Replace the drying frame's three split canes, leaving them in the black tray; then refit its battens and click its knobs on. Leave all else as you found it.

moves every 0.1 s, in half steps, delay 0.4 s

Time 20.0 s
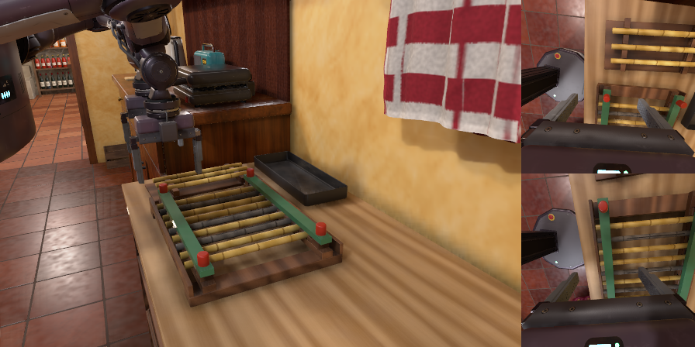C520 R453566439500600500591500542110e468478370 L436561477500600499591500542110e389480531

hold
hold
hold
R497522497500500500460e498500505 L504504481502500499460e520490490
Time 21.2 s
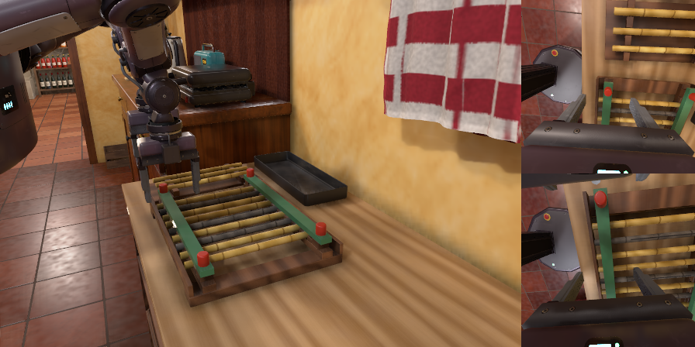C520 R453578439500600500591500541085e466479372 L439570468500600501591500541073e400476525

R499500498502500499466
L499498496
hold
R499500498 L497502499
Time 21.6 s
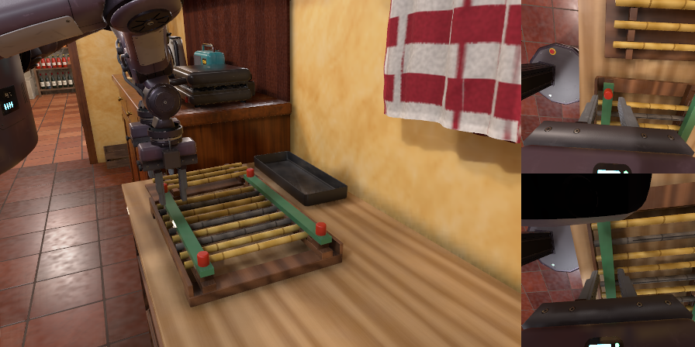C520 R453580439500600500591500542027e466480373 L440575468500600501591500542036e403479524

R499512496500498500500 L499516498
R499524496 L501528497498498501500
R497528499 L501534497
R497526499 L499534498500500500464
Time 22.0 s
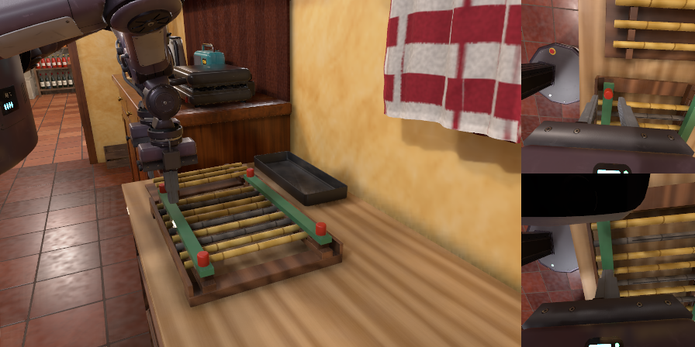C520 R453580439500600500591500542000e466480373 L440575468500600501591499542036e403479524

R499520496 L497526499
R499512498 L499512498
R499514498 L499504498
hold
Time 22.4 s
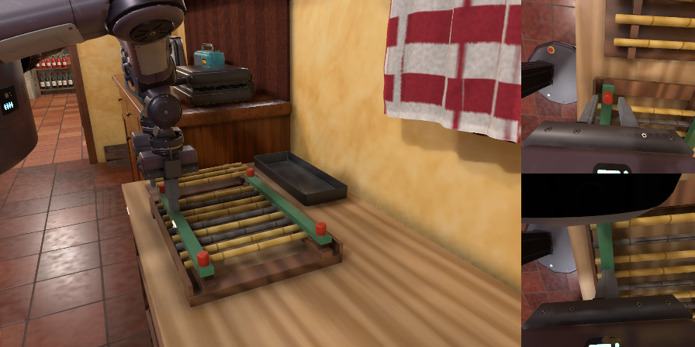C520 R453585439500600500591500542000e467483374 L440582467500600500591500542036e404482524

hold
hold
hold
L499490498
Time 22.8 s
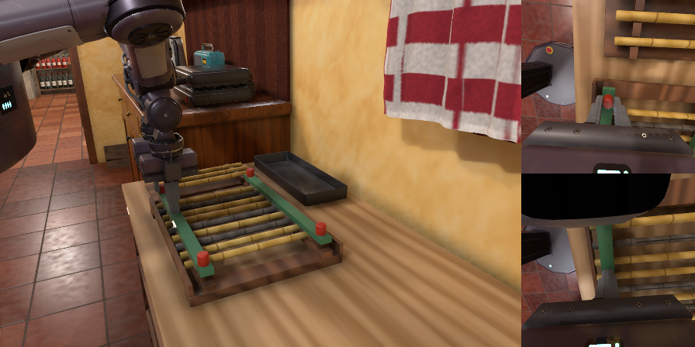C520 R453586439500600500591500542000e467484374 L440585467500600500591500542019e406484524

L499478498
R499514496500500500500 L499472498
L497476499e495480498
L498486501e499486496
Le501498497
hold
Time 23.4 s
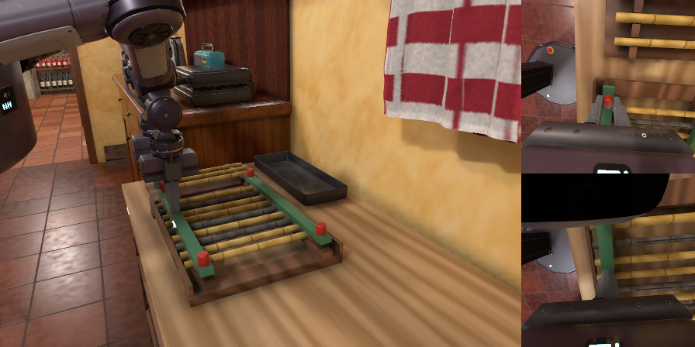C520 R453586439500600500591500542000e467484374 L440582467500600500591500542019e405483524

hold
R499494498 L509482501
R504474500 L520472507
R525450514508500503500 L544494520
R549444528515500505500 L563526530
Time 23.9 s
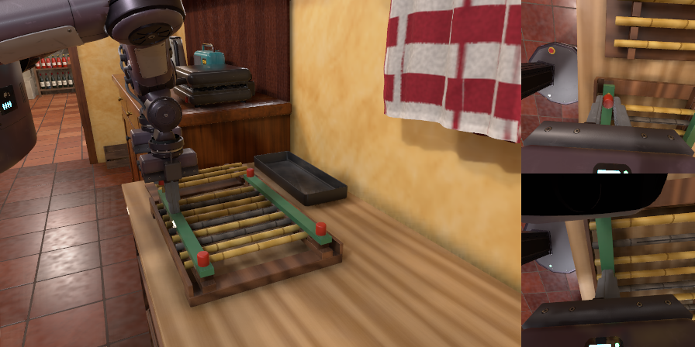C520 R453586439500600500591500542000e467484374 L440579468500600500591500542019e404481524

R571462541520500507500e504492477 L555558526
R585484549523500510500e505508490 L534576517
R588494552523500510500e506522498 L516566509
R586496553523500510500e505528507 L505546502501500497517
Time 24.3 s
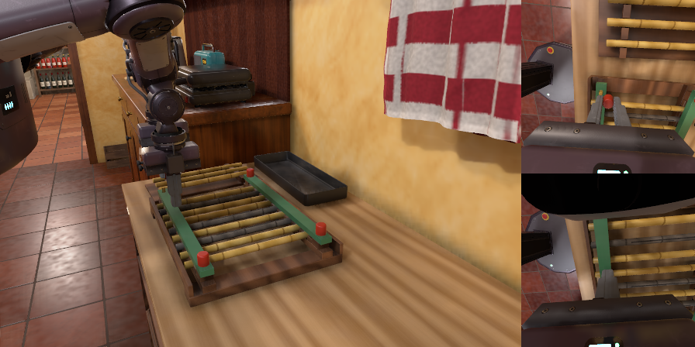C520 R455581441499600502591500542000e467481372 L445577470500600500591500542019e404480524

R584496552525500510500e503530514 L499528498
R586496551525502510500 L497514497
R585500549523502510500
R577504546523500509500 L499502498
